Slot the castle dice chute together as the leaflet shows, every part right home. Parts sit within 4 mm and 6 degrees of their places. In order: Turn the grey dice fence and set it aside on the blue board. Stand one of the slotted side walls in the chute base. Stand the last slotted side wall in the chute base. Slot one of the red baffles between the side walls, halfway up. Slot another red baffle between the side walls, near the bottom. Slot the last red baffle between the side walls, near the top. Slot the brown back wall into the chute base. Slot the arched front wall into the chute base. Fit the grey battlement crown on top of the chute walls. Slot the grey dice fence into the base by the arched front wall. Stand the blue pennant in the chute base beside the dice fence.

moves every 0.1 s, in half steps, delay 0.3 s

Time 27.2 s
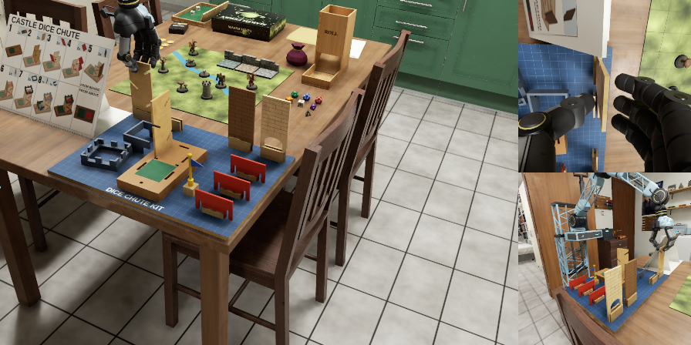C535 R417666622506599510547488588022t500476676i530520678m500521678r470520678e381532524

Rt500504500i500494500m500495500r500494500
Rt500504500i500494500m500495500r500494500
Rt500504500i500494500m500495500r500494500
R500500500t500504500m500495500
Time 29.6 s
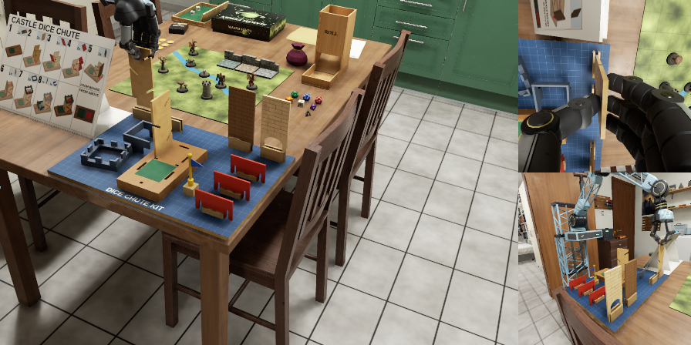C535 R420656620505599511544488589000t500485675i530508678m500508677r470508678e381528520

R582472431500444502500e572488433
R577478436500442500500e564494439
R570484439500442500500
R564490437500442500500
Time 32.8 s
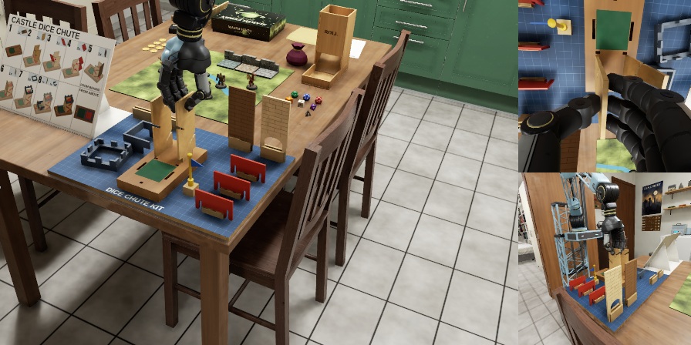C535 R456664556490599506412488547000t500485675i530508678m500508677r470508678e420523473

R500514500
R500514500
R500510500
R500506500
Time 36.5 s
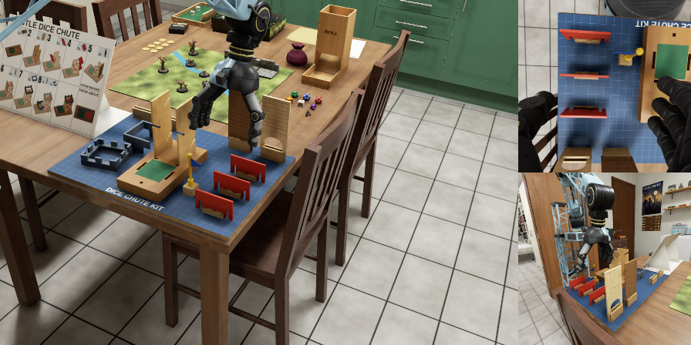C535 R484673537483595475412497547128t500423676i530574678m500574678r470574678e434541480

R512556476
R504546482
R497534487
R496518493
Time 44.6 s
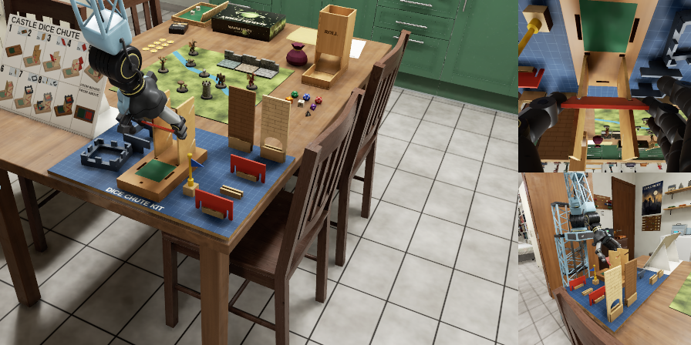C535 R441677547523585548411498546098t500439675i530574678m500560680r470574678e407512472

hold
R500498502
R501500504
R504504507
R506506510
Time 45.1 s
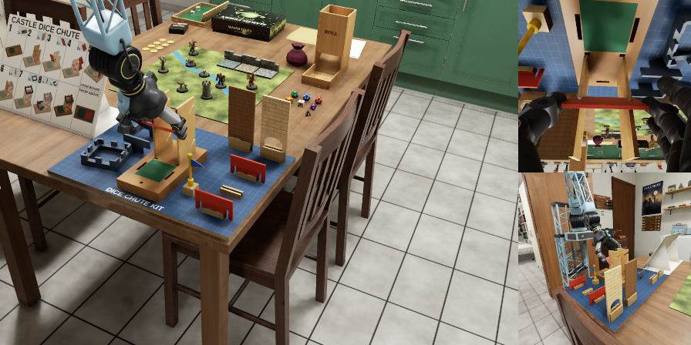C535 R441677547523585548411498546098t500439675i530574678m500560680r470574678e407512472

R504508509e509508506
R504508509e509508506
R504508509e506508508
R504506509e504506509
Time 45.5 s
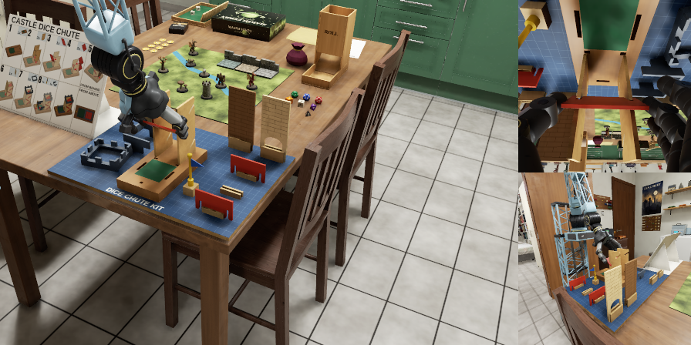C535 R442678548523585548411498546098t500439675i530574678m500560679r470574678e407513473

R504506509e506506510
R504508509e506508510
R505508512e506508510
R504508509e506508508
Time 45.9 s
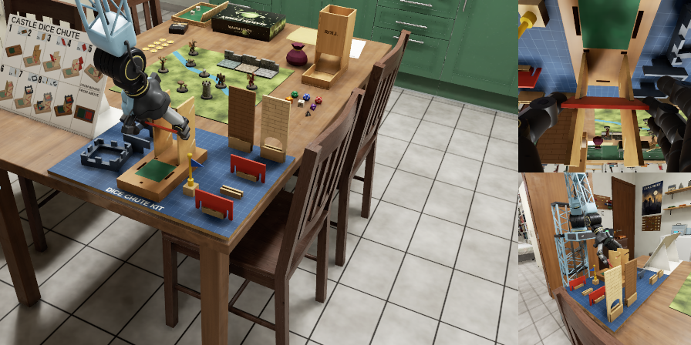C535 R443679550523585548411498546098t500439675i530574678m500560679r470574678e409515474

R504508509e506508508
R504508509e506508508
R504506509e506506508
R504506509e506506508
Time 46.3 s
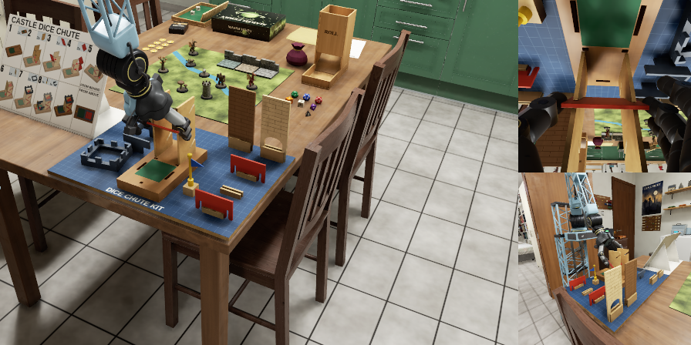C535 R444681552523585548411498546098t500439675i530574678m500560679r470574678e410516476

R506508510e506508510
R506508510e504508509
R504506507e503506507
Re501504504
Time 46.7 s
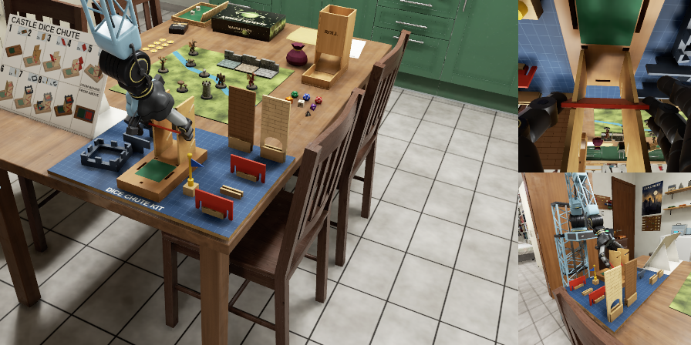C535 R445682553523585548411498546098t500439675i530574678m500560679r470574678e411517478

hold
hold
R500502502t500499500m500487500
R500500500t500499500m500499500
R500500500m500501500
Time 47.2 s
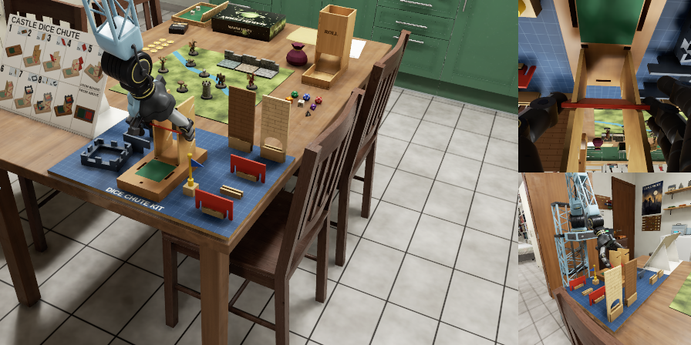C535 R445683554523585548411498546098t500439675i530574678m500561679r470574678e411518479

Ri500501500r500501500
Rt500501500i500502500m500501500r500502500
R499498498t500500501i500503500m500501500r500503500
R495488488i500501500r500501500
R489474479m500501500
R485462470i500498500r500498500
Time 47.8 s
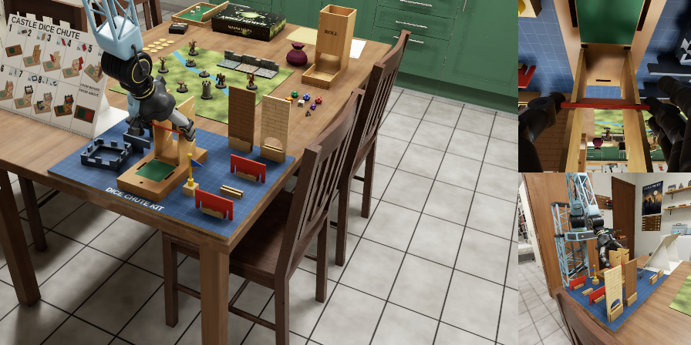C535 R445683554523585548411498546102t500437675i530575678m500563679r470575678e411518479

R482456463i500497500r500497500
R481460452t500496500m500504500e477466443
R483470442t500492500i500497500m500505500r500497500e484472439
R495482435t500492500m500505499
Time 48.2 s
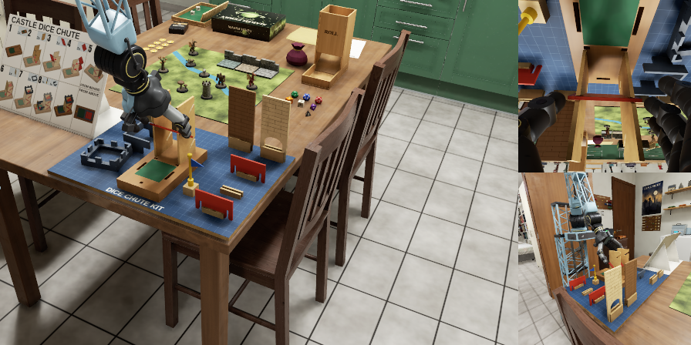C535 R443677549523584548411498546103t500437676i530575678m500564679r470575678e408514474

R510490432498498501500t500494500i500497500m500504499r500497500
R527500428493498504500t500496500r500498500
R540506427488500505500
R553512424484502508500
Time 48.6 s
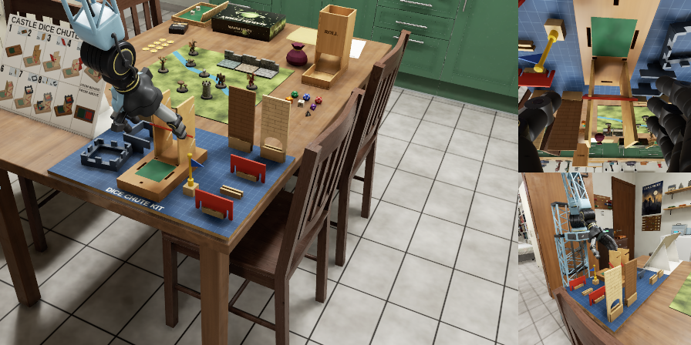C535 R440671536523585548411498546115t500430676i530572678m500568679r470572678e404507462

R564518421479500511500
R572526421476500513500
R579532428477500511500
R577542442479500511500
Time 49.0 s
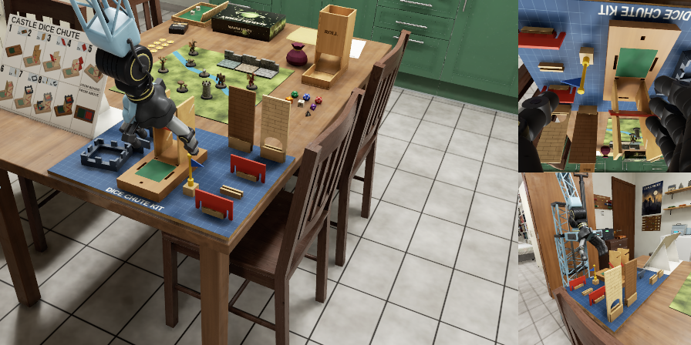C535 R450673520519590540411499546119t500428676i530571678m500570678r470571678e408508448

R579550455479502509500
R569554471484502506500
R547550491
R527542500
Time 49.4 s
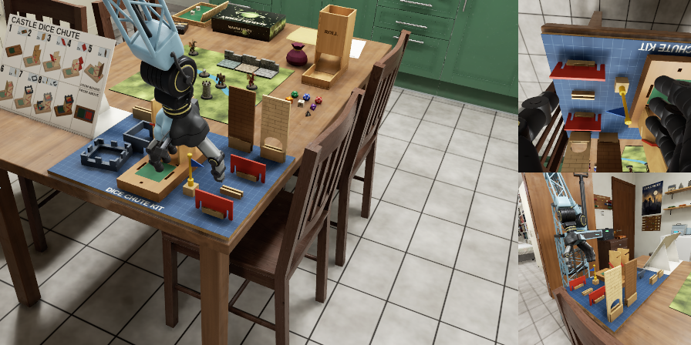C535 R466681505510596525411498546119t500428676i530571678m500570678r470571678e420516437

R513534505
R504522507
hold
hold
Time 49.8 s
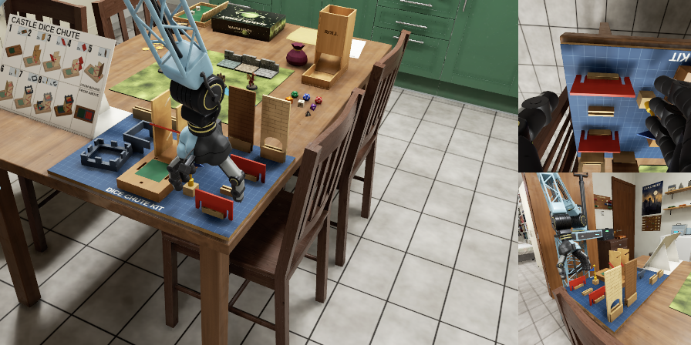C535 R475691502508598520411498546119t500428676i530571678m500570678r470571678e430525440

hold
hold
R501514502
R503528505
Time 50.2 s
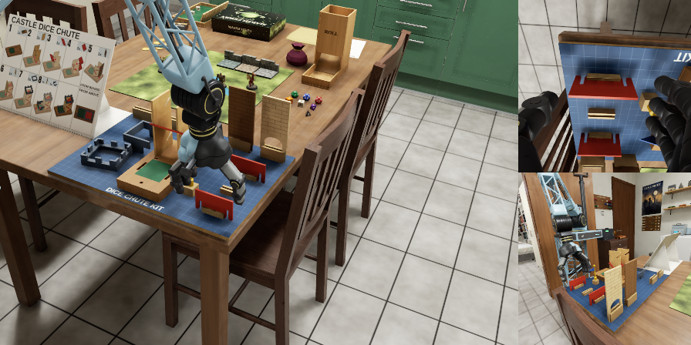C535 R476693503509598520411499546119t500428676i530571678m500570678r470571678e432527442

R503534507498500500500
R501530506
R501524504
R501520504
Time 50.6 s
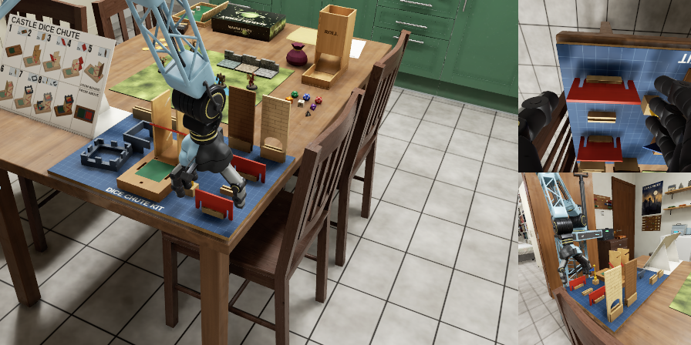C535 R476697504509598519411499546119t500428676i530571678m500570678r470571678e434529444

hold
R500502500500500500500
hold
hold
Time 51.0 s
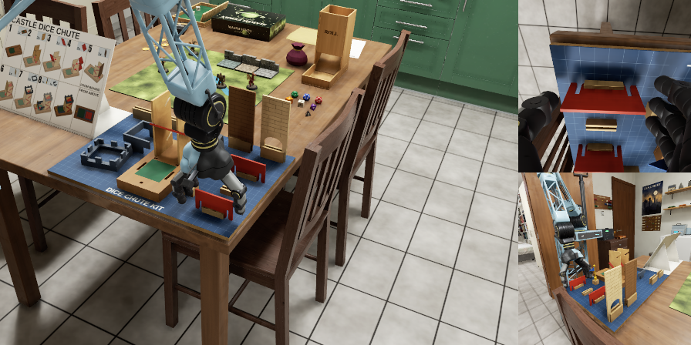C535 R477702505509598519411499546119t500428676i530571678m500570678r470571678e436532448

Rt500510500m500490500
Rm500482502
Rm500482501
Rm500484500
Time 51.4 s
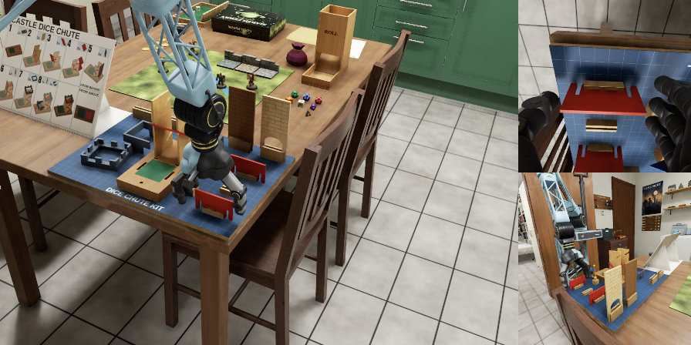C535 R477702505509598519411499546119t500428676i530571678m500570678r470571678e437533448

Rt500508499m500482500
Rm500482499
Rt500510499m500482499
Rt500514499
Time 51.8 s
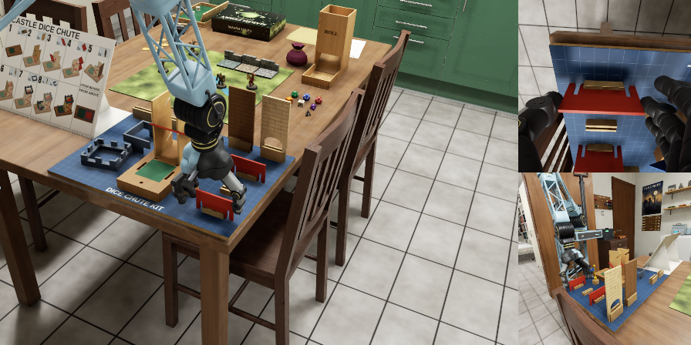C535 R477702505509598519411499546100t500433676i530571678m500556679r470571678e437533448

Rt500518500
Rt500522500
hold
hold
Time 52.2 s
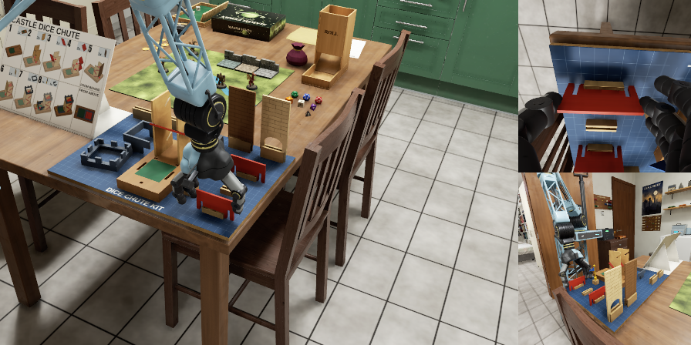C535 R477702505509598519411499546098t500434675i530571678m500556679r470571678e437533448

R500486500
R500472500
R500466500
R498470500
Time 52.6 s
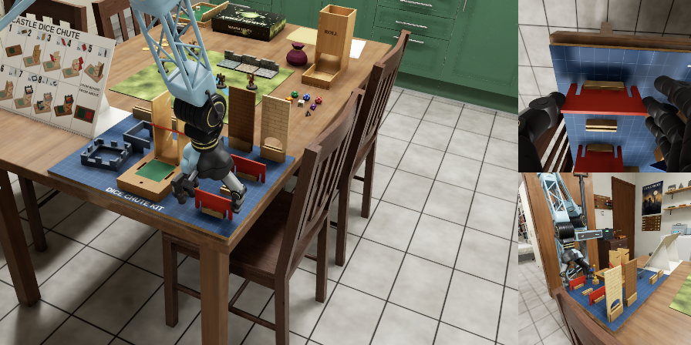C535 R477701505509598519411499546098t500438675i530571678m500560679r470571678e437533448

R498482501
hold
R500500500
hold
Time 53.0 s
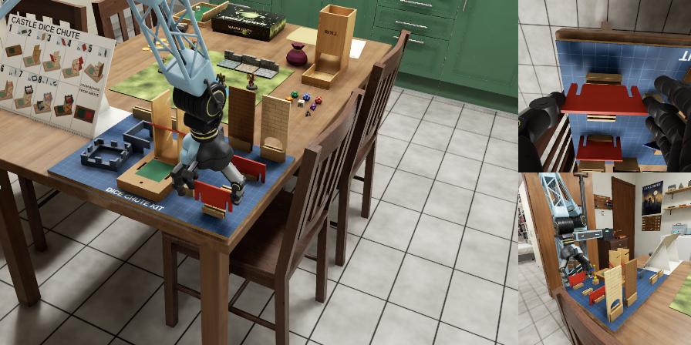C535 R477695505509598519411499546098t500438675i530571678m500560679r470571678e433529445

R500496498
R499476496
R498454491
R498428491
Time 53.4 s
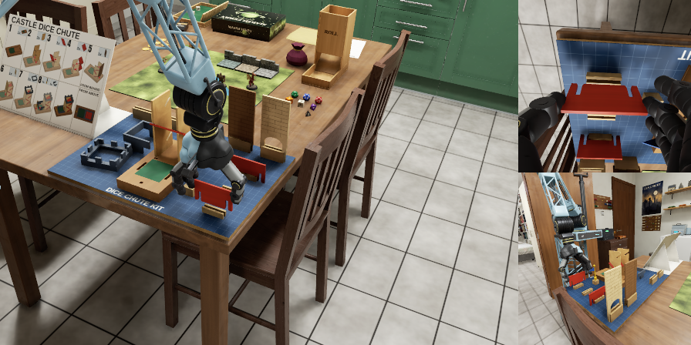C535 R477695505509598519411499546098t500439675i530571678m500560679r470571678e433528445

R502412500
R503404523
R499404547
R496412569
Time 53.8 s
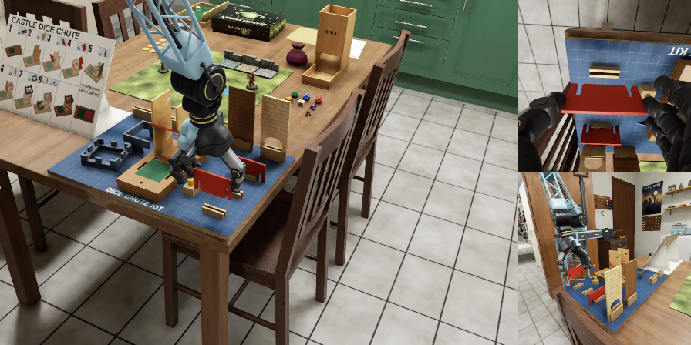C535 R476683503509598519411499546098t500439675i530571678m500560679r470571678e428523440

R493420583
R492426595498500501500
R488434602495500505500
R488440604488500507500
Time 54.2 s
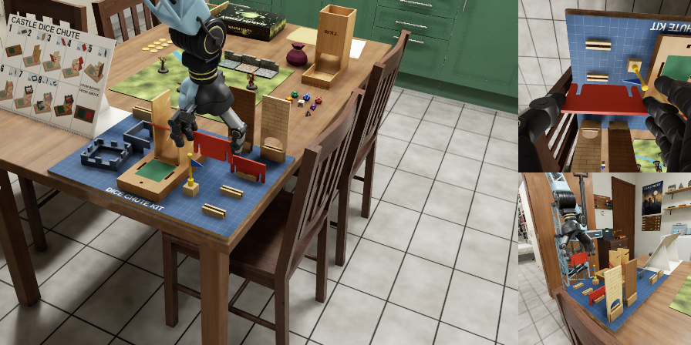C535 R476663514509598519411499546098t500439675i530571678m500560679r470571678e418515438

R488448602481500510500
R486458602474500512500e530536581
R485468599472500514500
R485480597472500516500
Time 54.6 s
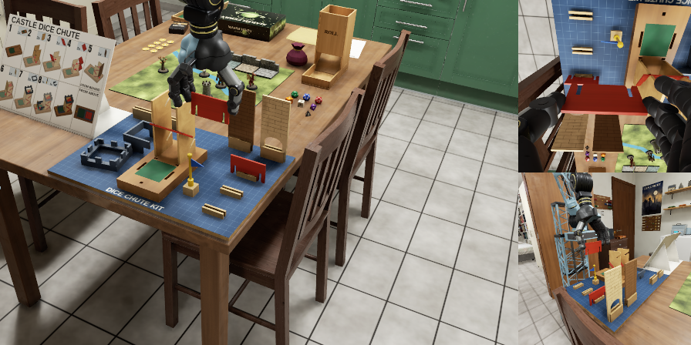C535 R473649536505599512412499547098t500439675i530571678m500560679r470571678e415513449

R483492597469500517500
R480504594467500517500
R481526582470500515500
R479542571472500514500
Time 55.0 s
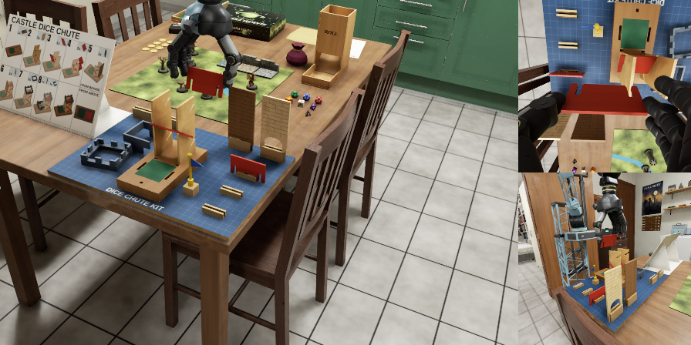C535 R469642556494599492412498547098t500439675i530571678m500560679r470571678e422522468

R481556561472500514500
R481566553474500512500
R480576540479500511500
R481576528481500510500
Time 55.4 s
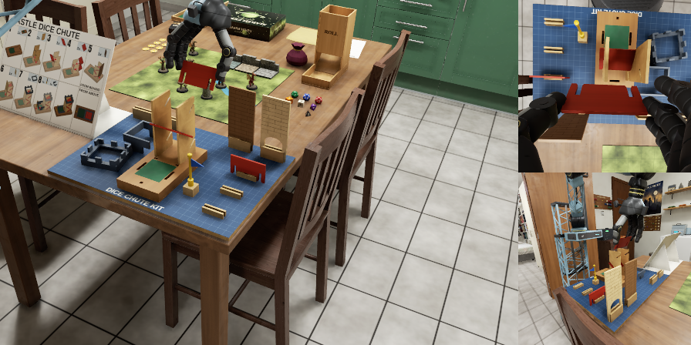C535 R465647573482594470412498547098t500439675i530571678m500560679r470571678e428542493

R483574521482500508500
R484574517484500508500
R486574509486500507500
R492574500488500507500
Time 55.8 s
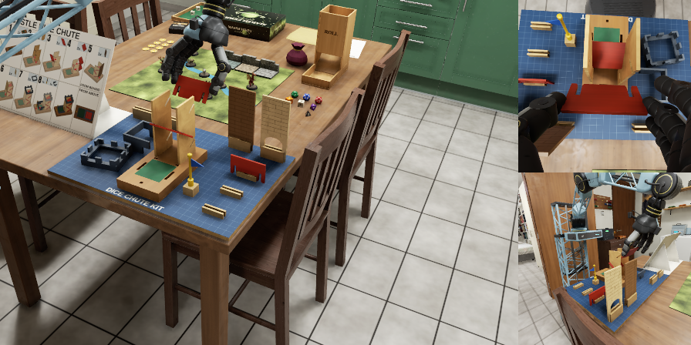C535 R461663581474586456412498548098t500439675i530571678m500560679r470571678e429564512

R497568495488498505500
R504558491491498504500
R505544487493500503500
R500528484
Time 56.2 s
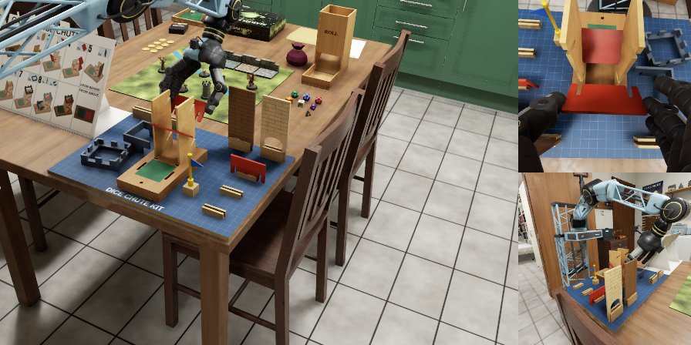C535 R458678582469579447412498548098t500439675i530571678m500560679r470571678e429583522

R494516484e513496489
hold
R499500498500500500500
hold
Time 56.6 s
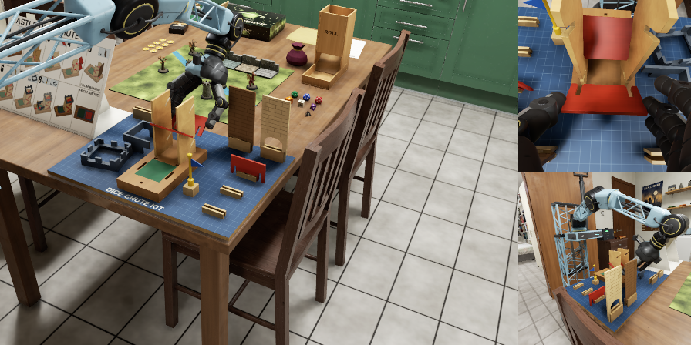C535 R458687579468576443412499548098t500439675i530571678m500560679r470571678e429592524

hold
hold
R500498498
R499500496
R497504493
